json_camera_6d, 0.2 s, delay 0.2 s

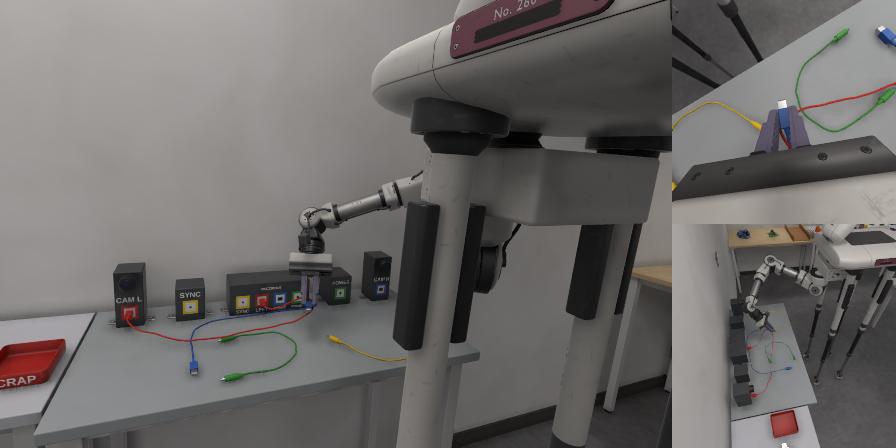R -67 192 922, -1 89 -46, -100 -5 -6, 15. Base. Camera 468, 6 -98 -18
{"arm": {"position": [-0.067, 0.192, 0.922], "rotation": [0.076, -0.461, -0.884, -0.997, -0.047, -0.062], "gripper": 0.015}, "base": [0.000, 0.000, 0.000]}

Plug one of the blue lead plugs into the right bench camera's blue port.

{"arm": {"position": [-0.030, 0.180, 0.961], "rotation": [0.520, -0.472, -0.712, -0.784, 0.067, -0.617], "gripper": 0.000}, "base": [0.000, 0.000, 0.000]}
